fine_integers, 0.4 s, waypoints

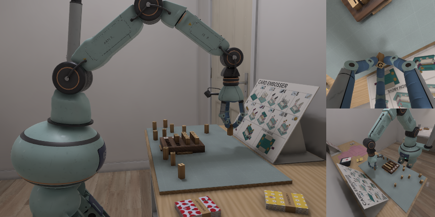R 557 -66 118, 1 0 -100, 88 47 1, 15, tips 0 -15 146, 14 8 147, -14 8 147. Base. Camera 189 -1007 364, 11 98 -18, 99 -12 -3
55732,-6567,11842,16212,26855,53,1527,0,-1498,14646,1411,765,14706,-1380,783,14668,0,0,0

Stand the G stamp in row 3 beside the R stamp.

46861,-2179,12591,26490,16976,78,67,0,-1178,14501,662,423,14369,-646,440,14329,-16,18,-1
